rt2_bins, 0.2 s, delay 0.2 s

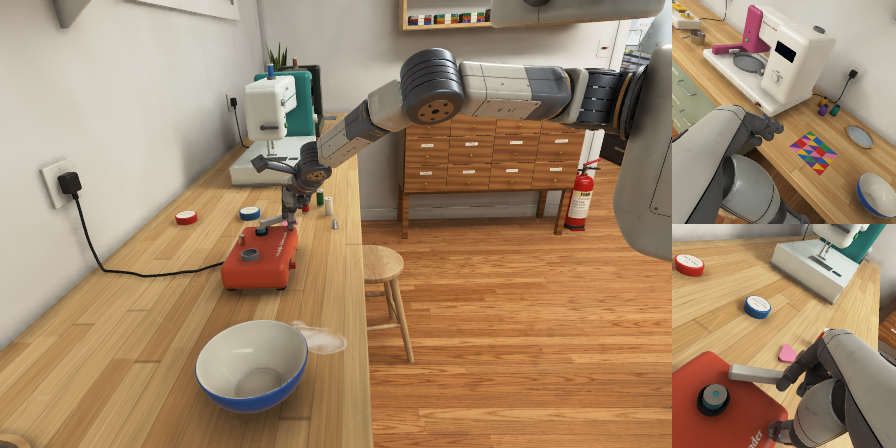R 311 -689 82, 11 -27 -96, -51 -84 18, 19, tips 5 19 125, 15 62 125, 6 44 74, -10 40 66, -22 39 60. L 445 80 376, 21 -79 -57, -97 -26 0, 96, tips 15 12 123, 21 -106 124, 4 -106 125, -13 -107 122, -28 -104 102. Camera 788 16 445, -61 -68 -42, -73 68 -4

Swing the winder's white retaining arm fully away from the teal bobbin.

0 128 127 128 128 128 128 204 132 133 129 128 128 128 128 128 128 128 128 128 128 128 128 128 128 128 128 128 128 0 128 128 128 128 128 128 128 128 128 128 128 128 128 128 128
